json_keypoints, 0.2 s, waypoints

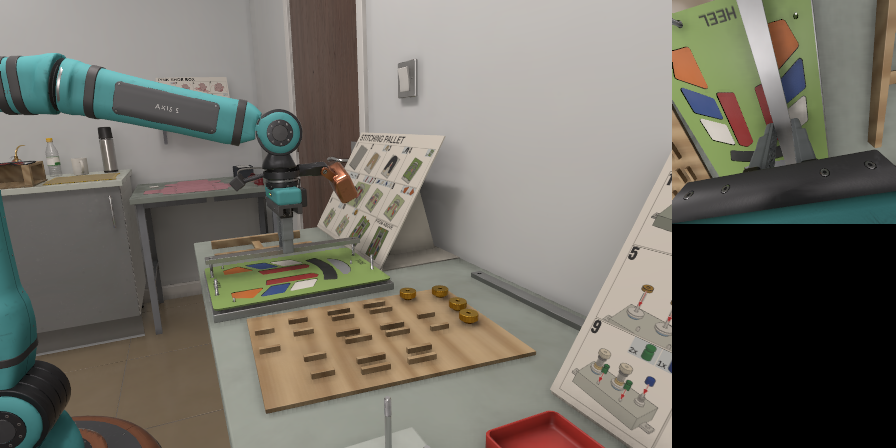R 541 -240 64, 0 0 -100, 30 95 0, 22. Camera 112 -980 310, 58 78 -24, 79 -61 -4
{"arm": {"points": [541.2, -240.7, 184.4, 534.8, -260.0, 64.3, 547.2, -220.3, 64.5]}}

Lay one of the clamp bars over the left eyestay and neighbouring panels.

{"arm": {"points": [540.9, -240.6, 176.2, 535.7, -256.1, 56.1, 545.7, -224.1, 56.3]}}
